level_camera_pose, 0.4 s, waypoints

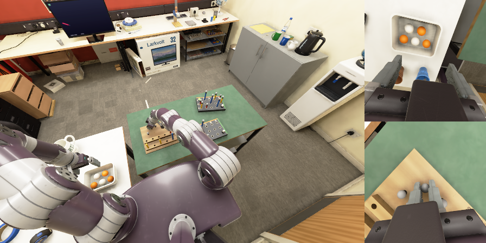R -272 901 542, -41 91 10, 23 0 97, 17. L -513 710 167, 0 100 0, 92 0 38, 94. Base. Camera 1700, 0 83 55, 100 0 0
R432725386459591510523500597017 L372678292500600500592500538094 B500500500

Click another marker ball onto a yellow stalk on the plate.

R435707353458591496491500600000 L372677292
